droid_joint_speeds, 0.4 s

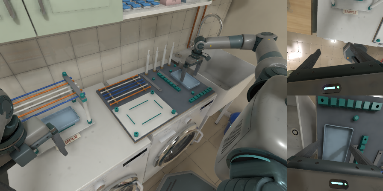R joints 86 85 -98 111 -95 79 -133, 450 -547 56, 0 0 -100, 35 94 0, 128. L joints 115 67 -101 106 -77 98 -140, 532 433 265, 0 0 -100, 0 -100 0, 128. Torso joints 727. Base. Camera 232 421 736, 37 -61 -70, -81 -58 7

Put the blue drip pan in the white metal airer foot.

[0.00, 0.00, 0.00, 0.01, 0.00, 0.00, 0.01, 0.00, 0.00, 0.00, 0.00, 0.00, 0.00, 0.00, 0.00, 0.00, 0.000, 0.000, 0.000, 0.000]
